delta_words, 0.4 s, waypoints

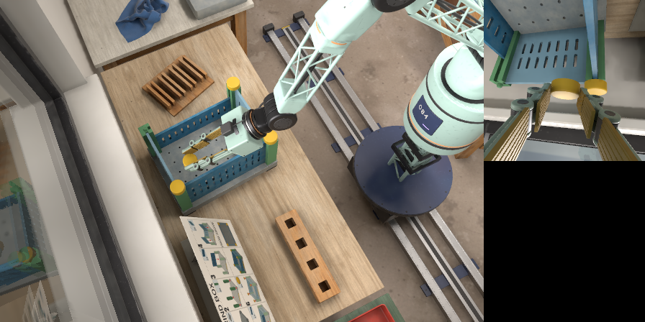R -191 1263 565, -80 58 -16, 20 -1 -98, 46. Camera 1545, -2 92 40, 100 3 0

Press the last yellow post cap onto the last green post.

R left 118 down 1 away 98 cw 4 close 10
